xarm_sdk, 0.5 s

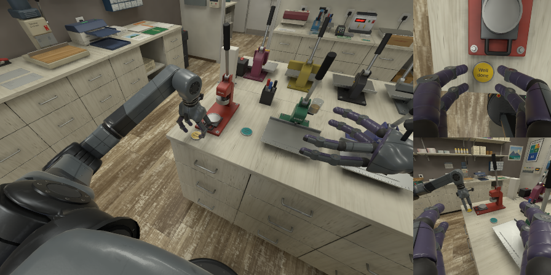R 571 -92 1137, 36 91 -18, 93 -37 1, 151, tips 22 -87 176, 22 87 176, -22 87 176, -22 -87 176. L 608 357 911, 17 4 -98, 1 -100 -4, 59, tips 22 40 176, 22 -39 176, -22 -39 176, -22 39 176. Camera 121 38 1458, 61 33 -72, 47 -88 0
right.set_servo_cartesian([570.9, -92.4, 1137.3, 178.0, -79.5, 70.4])
right.set_gripper_position(850)
right.move_thumb(22.1, -87.4, 176.0)
right.move_index(22.1, 87.2, 176.1)
right.move_middle(-22.1, 87.2, 176.1)
right.move_ring(-22.1, -87.2, 176.1)
left.set_servo_cartesian([607.5, 357.3, 911.2, -177.5, -9.9, 0.2])
left.set_gripper_position(334)
left.move_thumb(22.1, 39.8, 176.0)
left.move_index(22.1, -38.9, 175.7)
left.move_middle(-22.1, -38.9, 175.7)
left.move_ring(-22.1, 38.9, 175.7)

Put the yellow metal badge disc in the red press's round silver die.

right.set_servo_cartesian([571.1, -92.4, 1137.3, 178.0, -79.5, 70.3])
left.set_servo_cartesian([613.8, 355.0, 886.7, -179.7, -0.8, 0.5])
left.set_gripper_position(337)
left.move_thumb(22.1, 40.0, 175.8)
left.move_index(22.1, -39.3, 175.7)
left.move_middle(-22.1, -39.3, 175.7)
left.move_ring(-22.1, 39.3, 175.7)
